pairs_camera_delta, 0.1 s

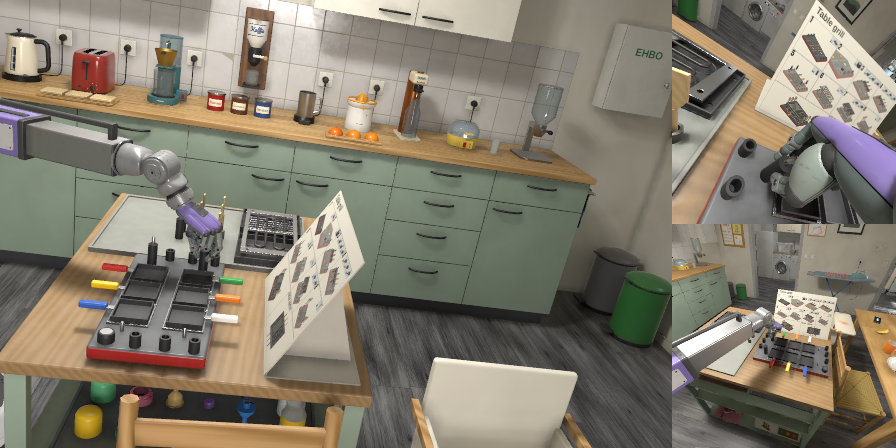R -315 72 1515, -15 92 37, 97 21 -12, 14, tips 14 32 122, 24 61 123, 6 61 123, -8 29 64, -17 31 57. Base. Camera 1580, 17 -92 -34

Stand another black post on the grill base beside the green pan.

position x=+1 y=+1 z=+0 grip=-14 thumb thumb_x=+1 thumb_y=+11 thumb_z=-3 index index_x=-1 index_y=-5 index_z=-1 middle middle_x=+0 middle_y=-5 middle_z=-2 ring ring_x=+0 ring_y=+0 ring_z=-1 little little_x=+1 little_y=+0 little_z=+1 | base forward=+0 left=+0 turn_left=+0.0
